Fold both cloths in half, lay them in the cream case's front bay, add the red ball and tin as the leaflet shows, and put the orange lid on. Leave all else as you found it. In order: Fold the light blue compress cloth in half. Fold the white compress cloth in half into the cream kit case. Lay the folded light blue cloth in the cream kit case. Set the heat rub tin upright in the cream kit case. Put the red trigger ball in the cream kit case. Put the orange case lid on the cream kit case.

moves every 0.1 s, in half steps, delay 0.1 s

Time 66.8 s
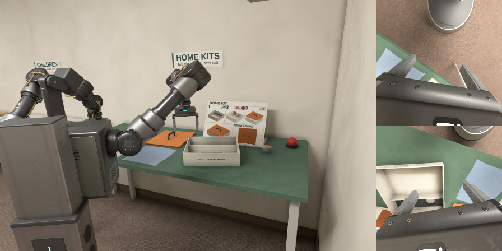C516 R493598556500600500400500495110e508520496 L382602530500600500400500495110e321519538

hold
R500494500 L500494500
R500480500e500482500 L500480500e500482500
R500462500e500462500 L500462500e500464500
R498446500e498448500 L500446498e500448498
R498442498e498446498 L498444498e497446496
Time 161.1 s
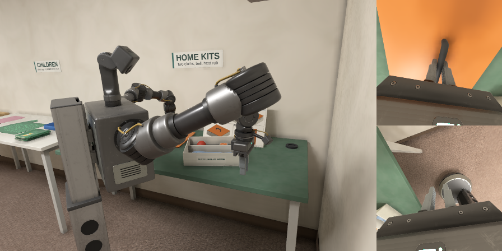C516 R547605443500600500453500412020e537520384 L462639663499600500592500462013e416550626

L501386494
L507386479500504500500
L514400460500512500500e494436485
L527432432500524500500e490442485
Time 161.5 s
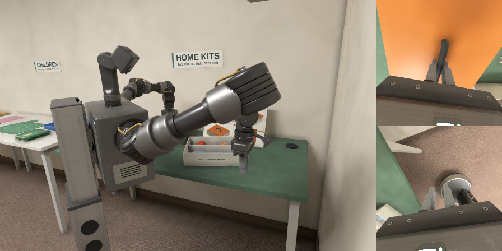C516 R547605443500600500453500412020e537520384 L463619661500600500592500460013e415539625

L533462408500534500500e492456489
L539486391498538500500e495476493
L544494385498540500500e505484493
L546498382498542500500e517478490
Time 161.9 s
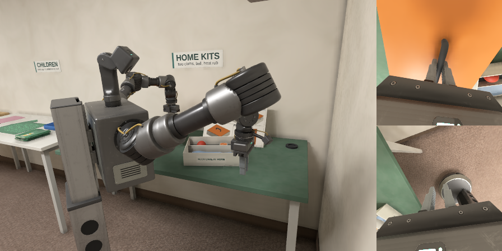C516 R547605443500600500453500412020e537520384 L469613644499600500581501442013e413533623

L548498382500542500500e528470484
L550498384498542500500e540470480
L556498385498542500500e553478478
L566498394498542500500e567482474
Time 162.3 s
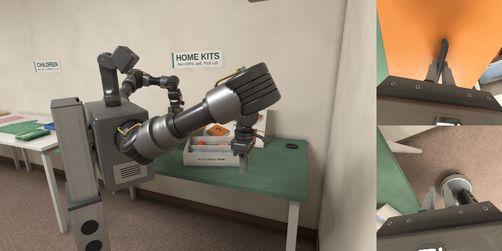C516 R547605443500600500453500412020e537520384 L478613622499600500563501422013e421528619

L575502400500542498500e578486469
L584502409500542500500e589488461
L593502414500542498500e596492454
L596502420498540500500e599492445
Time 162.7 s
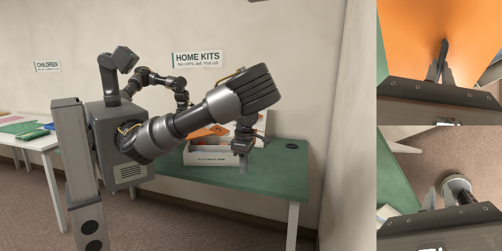C516 R547605443500600500453500412020e537520384 L492613605499600500539501408013e437526612

L600502423500540498500
L598502425500540500500
L598500425500540498500
L596500426500540498500
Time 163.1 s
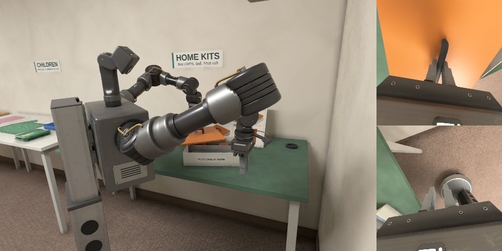C516 R547605443500600500453500412020e537520384 L511614590499600500513500401013e455525600

L593500430500538498500
L575500443500530500500
L555500460500522500500
L529498480502512498500
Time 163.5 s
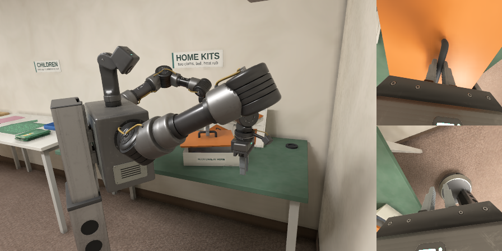C516 R547605443500600500453500412020e537520384 L527615578499600500490499400013e469527587

hold
L500498500
hold
hold
